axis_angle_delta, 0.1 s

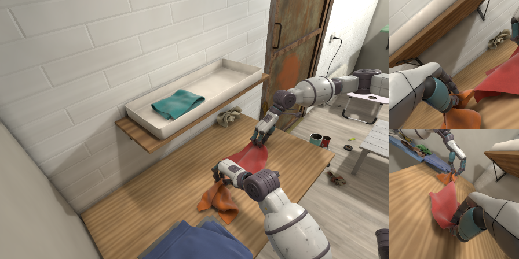R 760 -244 61, 11 9 -99, 59 80 14, 1, tips 21 50 152, 28 71 154, 5 71 154. L 870 80 111, 36 -14 -92, -79 49 -38, 0, tips 22 -51 151, 31 -70 154, 6 -72 155. Base. Camera 689 638 844, 36 -71 -61, -92 -37 -11

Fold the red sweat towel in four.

right position: -0.1 -0.6 0.0; rotation: -0.04 0.03 -1.00 0.5; gripper: 0.0; thumb: 0.5 2.7 -1.2; index: 0.1 -1.9 -0.8; middle: 0.1 -1.0 -0.4
left position: 0.0 0.0 0.0; rotation: 0.94 -0.21 0.28 0.1; thumb: 0.3 -2.6 -1.2; index: -0.2 2.1 -0.9; middle: 0.1 1.2 -0.6
base: 0.0 0.0 0.0
